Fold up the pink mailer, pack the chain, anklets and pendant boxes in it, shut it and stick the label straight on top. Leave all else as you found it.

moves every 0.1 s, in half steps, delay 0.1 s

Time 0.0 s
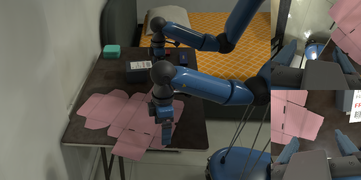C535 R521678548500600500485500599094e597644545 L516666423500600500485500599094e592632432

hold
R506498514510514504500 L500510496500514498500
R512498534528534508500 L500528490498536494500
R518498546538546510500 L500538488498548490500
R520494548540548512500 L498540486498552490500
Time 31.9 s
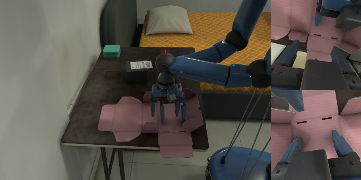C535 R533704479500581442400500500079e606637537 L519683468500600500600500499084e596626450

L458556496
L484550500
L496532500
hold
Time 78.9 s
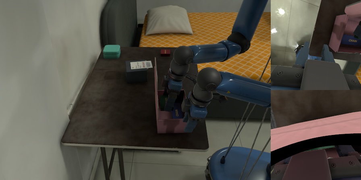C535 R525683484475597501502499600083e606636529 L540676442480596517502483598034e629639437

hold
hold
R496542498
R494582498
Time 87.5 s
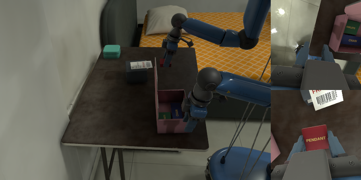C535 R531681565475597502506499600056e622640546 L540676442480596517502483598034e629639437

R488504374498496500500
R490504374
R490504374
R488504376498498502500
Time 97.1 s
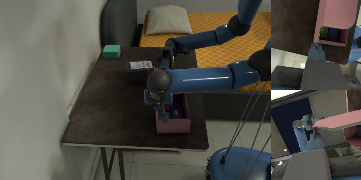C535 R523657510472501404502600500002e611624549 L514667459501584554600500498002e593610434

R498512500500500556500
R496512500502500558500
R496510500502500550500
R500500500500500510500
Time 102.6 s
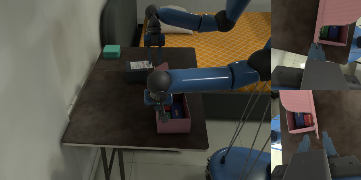C535 R516661530500584446400501501034e594619550 L515667459502584554600499498002e593610434

R500522484
R500506494
hold
hold
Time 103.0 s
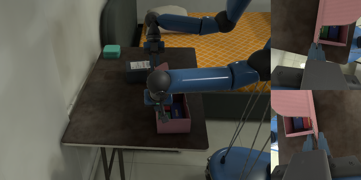C535 R515667526500584446400501501008e595619549 L515667459502584554600499498002e593610434

hold
R506498500500516500500 L504498500500492500500
R512498500500530502500 L506498500500484500500
R516498500500536502500 L510500500500480502500
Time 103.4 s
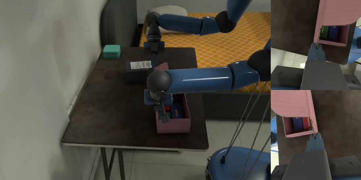C535 R515667527497584446400501506002e597620548 L515667459500584554600499501002e594610434

R516498498500536502500 L510500500500478502500
R514498496500536502500 L510500500500474500500
R512500496500536502500 L512500502500468500500
R512500496498536502500 L514500502500464502500
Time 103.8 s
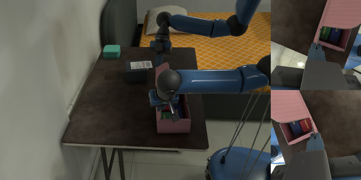C535 R519667526482584449405499533002e609624547 L517667459490584554598500518002e602615434

R512500496498536502500 L514500504500462502500
R512500494500536502500 L512500504500462502500
R512500494498536502500 L512500506500464502500
R512500492498536502500 L512500506500464502500
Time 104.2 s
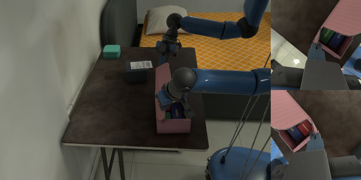C535 R521667525467583456418498557002e620626545 L519667460474583549589501545002e614621436

R510500492498536502500 L512500506500464502500
R508500490498536502500 L510500508500464502500
R508500490498536500500 L510500508500464500500
R508500490498536500500 L508500510500466500500
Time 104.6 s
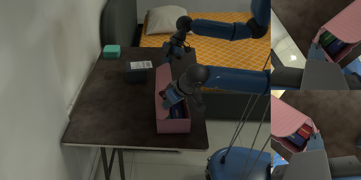C535 R523667523454582466437497578002e630626544 L522667462460583540573502568002e625624438

R508500490498536500500 L508500510500466500500
R506500488498534500500 L508500510502464500500
R504500488498534500500 L506500510502464500500
R504500488498536500500 L504500512500464500500
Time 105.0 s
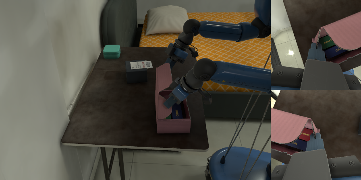C535 R525667521447582479461498592002e635626545 L524668464451582529552502585002e632625439

R504500488498536500500 L504500512500464500500
R502500488498534500500 L504500512502466500500
R502500488498534500500 L504500512500466500500
R500500486498536500500 L502500512500464500500
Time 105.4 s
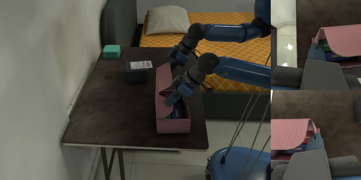C535 R526667518443582494488499599002e635626546 L525668466445582515526501596002e635626440

R502500488498534502500 L502500512502464500500
R510506492498520512500 L500500512502466500500
R518512498500506526500 L502500512500468502500
R524516502500498532500 L512504508500480510500
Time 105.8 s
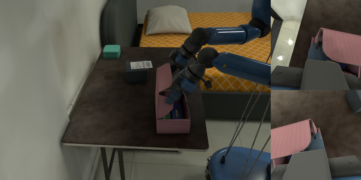C535 R526668516440580507512500599002e634626547 L525668469441581500499500600002e634626442

R524520502500498532500 L522508504502494520500
R524522500502500532500 L526512500502500526500
R522524500502500530500 L522516500500500528500
R518526502502500530500 L518516500500500528500
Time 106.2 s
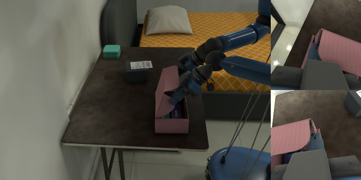C535 R531670516422562507511503599002e644624554 L529670470429570494490498599002e642626439

R516528502502500530500 L518518500500502528500
R516530502500500528500 L518518500500502528500
R516530502500500528500 L518520500500500528500
R514532502502500528500 L516520502500500528500
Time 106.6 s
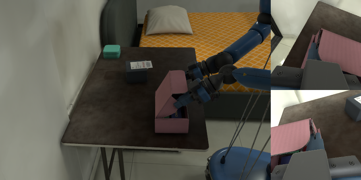C535 R535674516409540506510506599002e647623559 L533673469414551494491496600002e651626435

R510530502502500524500 L514522500500500530500
R506520502500500514500 L512524502502500530500
R502512502 L510522504500502528500
L506508504500502520500
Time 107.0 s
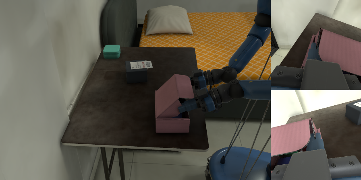C535 R538679516402521506508507599002e644624559 L536679469405531494492493599002e652626433

hold
hold
hold
R500502498500498496516
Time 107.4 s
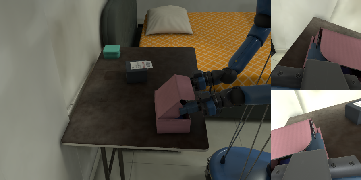C535 R537679516402521507509507599002e644624558 L537680470403524495493492599002e651626434

hold
hold
hold
L498498500
hold
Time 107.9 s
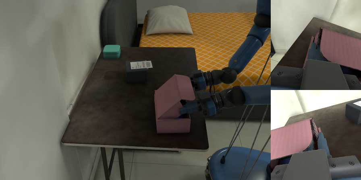C535 R537679516403522506508507599018e644624558 L537680470403524495493492599002e651626434

R502500502500500498500
hold
R500500500
hold
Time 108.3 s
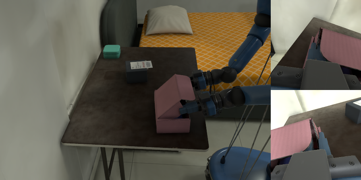C535 R538680516403523506508507599018e644624559 L537680470403524495493492599002e651626434

hold
hold
hold
R500502498
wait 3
R528494498
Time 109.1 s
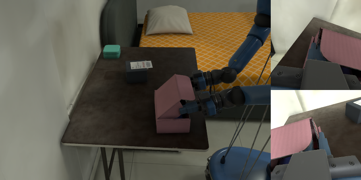C535 R537680516403523506508507599018e644624558 L537680470403524495493492599002e651626434

R556484498502500500500
R566472504506496494500
R562462514512492486540
R544454526520488476540
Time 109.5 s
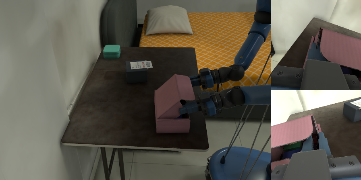C535 R547676516403525506507505600018e647622567 L537680470403524495493492599002e651626434

R526448532526486470540
R518448530526482470540
R510458516526478472540
R502468506524476474540
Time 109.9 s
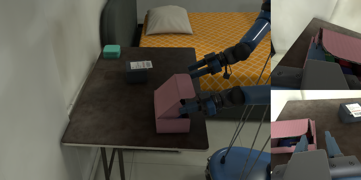C535 R555666522410544501495487599053e659615577 L537680470403523495493493600002e651626434

R498476498524474474529
R490486486524470474500
R484496474524466474500
R480502466526460472500
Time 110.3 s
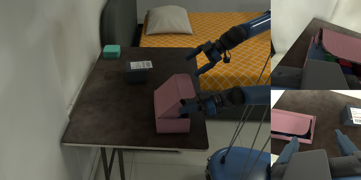C535 R554660522422562494472473592093e666614569 L537680470403523495493493600002e651626434

R476504458526454468500
R474504456526450466500
R476504458528450466500
R476504460530450466500
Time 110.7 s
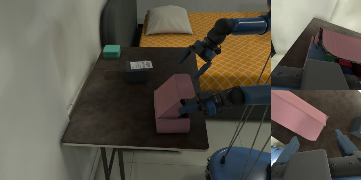C535 R549661513442580485437468571093e655622557 L537680470403524495493493600002e651626434

R476504460530452466500
R476502462528452466500
R478502464528452466500
R478500466528454468500
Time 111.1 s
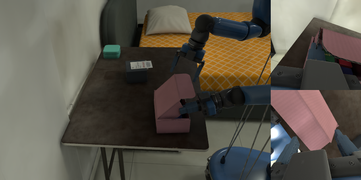C535 R543662504470595487409476535093e631626545 L537680470403524495493493600002e651626434

R478498468526456470500
R484498478518468478500
hold
R502500500502498498500
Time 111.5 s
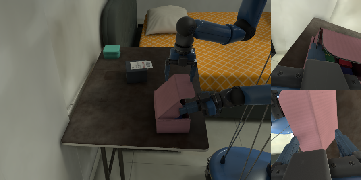C535 R539662498494600500400494501093e611624534 L537680470403524495493493600002e651626434

hold
R500498500
R498508498498500492500 L500498500
R498522498500500480500
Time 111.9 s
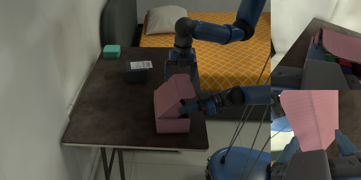C535 R539662498495600501400495500093e610624534 L537680470403523495493493599002e651626434

R498530500500500472500
R498530500500500468492
R500530500500500474500
R504528500500500484500
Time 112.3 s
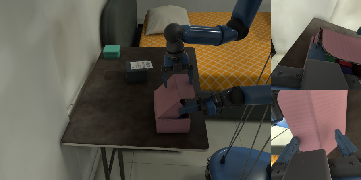C535 R539668497514599501401514500093e602621531 L537680470403524495493493600002e651626434

R506520500
R502508500
R502502500500500500500
hold
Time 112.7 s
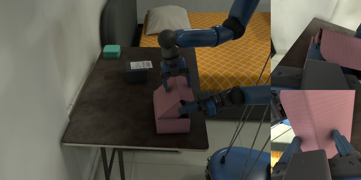C535 R539672497522598500402522500085e599620531 L537680470403524495493493600002e651626434

hold
hold
L500496500500500502512
hold
hold
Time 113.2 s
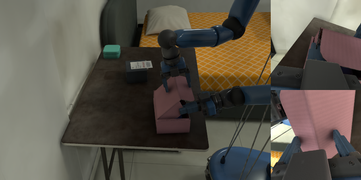C535 R539672497522598501402522500086e599620530 L537680470403524495493493600004e651626434

hold
L506500500
L528500500
L550498500
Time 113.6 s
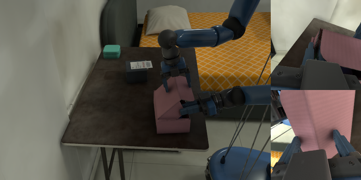C535 R539672497522598501402522500086e599620531 L538680470403523495493493599014e651626434

L560496496
L558496486
L554490460
L550486440
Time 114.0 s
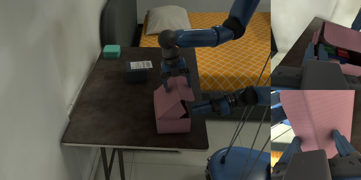C535 R539672497522598500402522500086e599620531 L551679467403523495493493600014e658625427

L538488442
L524490456
L512494478
hold
